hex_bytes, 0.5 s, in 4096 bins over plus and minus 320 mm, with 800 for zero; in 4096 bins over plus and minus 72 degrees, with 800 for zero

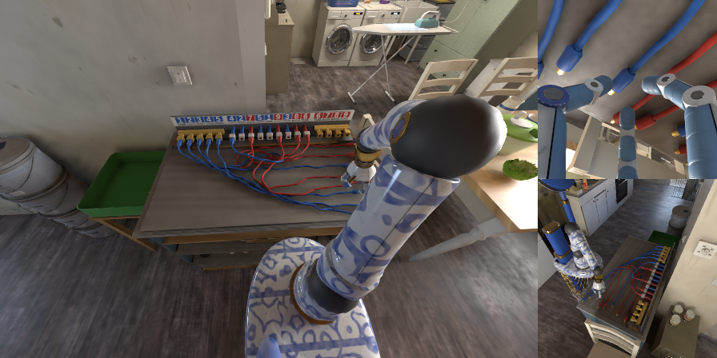R 351 590 409, 22 97 2, -23 3 97, 36, tips 0 -26 147, 22 13 147, -22 13 146. Base. Head -4 53. Camera 651, 0 80 60, 100 0 0

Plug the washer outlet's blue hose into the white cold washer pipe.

8028108AD7FE8037EFBF4800800800800800800800800800800800800800800
